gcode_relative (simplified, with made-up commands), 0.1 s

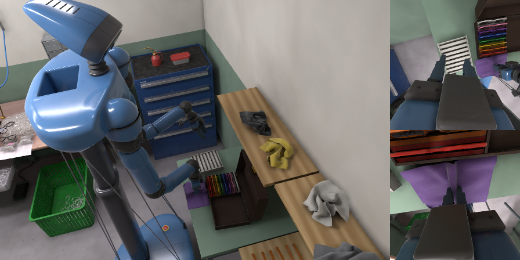R 335 13 37, 1 -1 -100, -2 -100 1, 11. L 465 255 251, 38 -18 -91, -43 -90 1, 44. Base. Camera 201 -1064 1463, 12 75 -66, 97 -24 -9

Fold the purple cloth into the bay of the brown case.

T1 G91 G1 X0.2 Y0.0 Z8.7 A0.2 B0.2 C0.0 S6.1
